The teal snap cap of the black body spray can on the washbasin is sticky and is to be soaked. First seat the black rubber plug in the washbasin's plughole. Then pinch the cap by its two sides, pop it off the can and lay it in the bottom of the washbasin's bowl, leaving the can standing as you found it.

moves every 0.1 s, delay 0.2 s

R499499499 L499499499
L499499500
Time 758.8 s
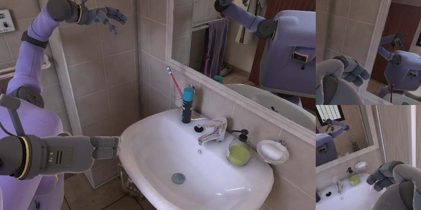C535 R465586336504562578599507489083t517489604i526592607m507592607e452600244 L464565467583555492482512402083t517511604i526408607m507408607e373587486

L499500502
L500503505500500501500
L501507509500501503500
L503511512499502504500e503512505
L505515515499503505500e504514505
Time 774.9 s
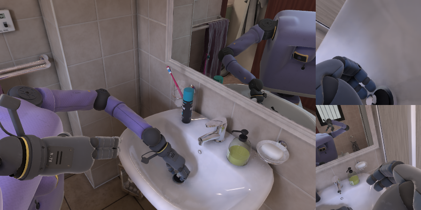C535 R465586336504562578599507489083t517489604i526592607m507592607e452600243 L520701412521597516417508556030t517483605i526437607m507437607e436645466

L495464511501497499500t500518500i500482500m500482500e497482511
L493459516501496499500t500518500e494479514
L491456521501495499500i500487500m500487500
L490455524501494500500
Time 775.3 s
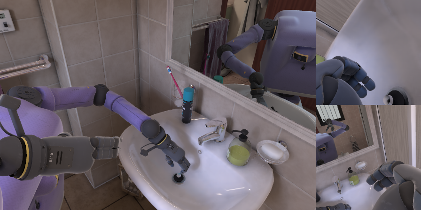C535 R465586336504562578599507489083t517489604i526592607m507592607e452600243 L519690415521596517416509554041t517488606i526431607m507431607e435640470

L491454525502493500500
L491454525502494499500
L493454525501494499500
L496455526501494499500
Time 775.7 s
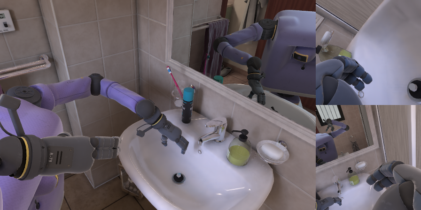C535 R465586336504562578599507489083t517489604i526592607m507592607e452600243 L515671425520596521412509547067t517501605i526419607m507419607e430631477

L501456527502494499500
L505457529502493499500e500482502
L507457529501493499500
L509457530501494499500
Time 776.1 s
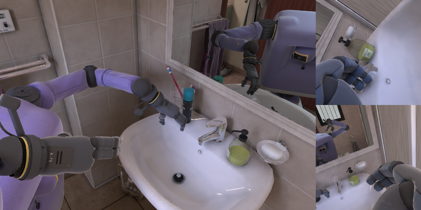C535 R465586336504562578599507489083t517489604i526592607m507592607e452600243 L514652437520595524408509539067t517502605i526419607m507419607e425624481

L511460530502494499500
L513464530502494499500
L517473529501494499500
L520482528501494499500
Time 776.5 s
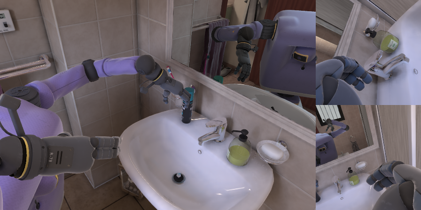C535 R465586336504562578599507489083t517489604i526592607m507592607e452600244 L518634450518594528405510530067t517502605i526419607m507419607e426617481

L521494524502495499500
L518503519501497499500
L512506512501498499500
L505505507
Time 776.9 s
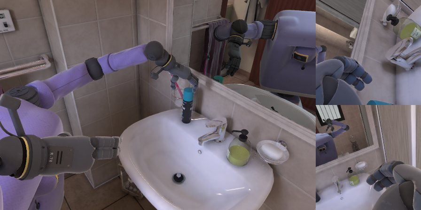C535 R465586336504562578599507489083t517489604i526592607m507592607e452600244 L527627462517594530403510522067t517502605i526419607m507419607e431614477

L501503502
hold
hold
hold
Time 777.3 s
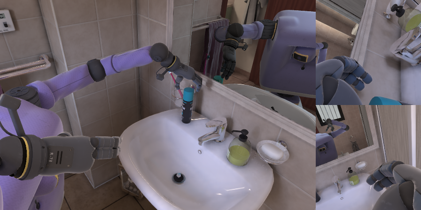C535 R465586336504562578599507489083t517489604i526592607m507592607e452600244 L530629466517593532403511520067t517502605i526419607m507419607e433615476

hold
hold
L499498499
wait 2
L499501500t500494501i500504500m500504500
L499505502
L500511504t500495500i500504500m500504500
L500515506t500498500i500501500m500500499
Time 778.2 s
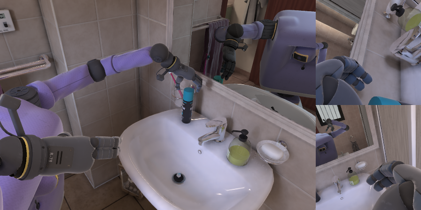C535 R465586336504562578599507489083t517489604i526592607m507592607e452600243 L530630466517593532403511520064t517500606i526420607m507420607e433615476

L500518507t500490500i500507500m500503500
L500517506t500497500i500503500m500502500
L500513505t500488500i500510500m500505500
L499507503t500504500i500499500m500499500e500500500
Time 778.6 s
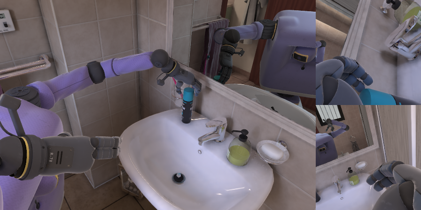C535 R465586336504562578599507489083t517489604i526592607m507592607e452600244 L531638469517593532403511520053t517493606i526424607m507424607e431618477

L499503501i500499500m500499500
Lt500507500m500498500
Lt500504500
Lt500501500
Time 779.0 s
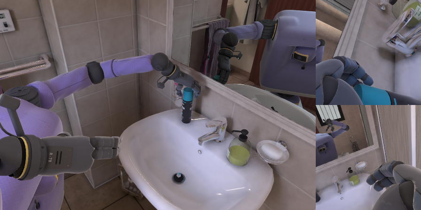C535 R465586336504562578599507489083t517489604i526592607m507592607e452600243 L531641470517593532403511520053t517494606i526425607m507425607e431619478

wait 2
Lt500498500i500505500m500505500
hold
Li500505500m500505500
Lt500497500i500505500m500505500
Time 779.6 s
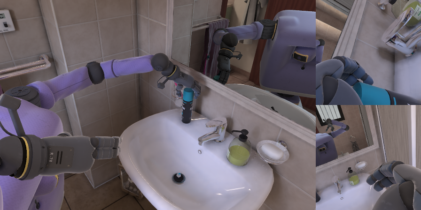C535 R465586336504562578599507489083t517489604i526592607m507592607e452600243 L531641470517593532403511520054t517495606i526426607m507426607e431619478

Li500505500m500505500
Lt500501500i500505500m500500499
Lt500503500i500505500m500499500
Li500505500
Li500505500
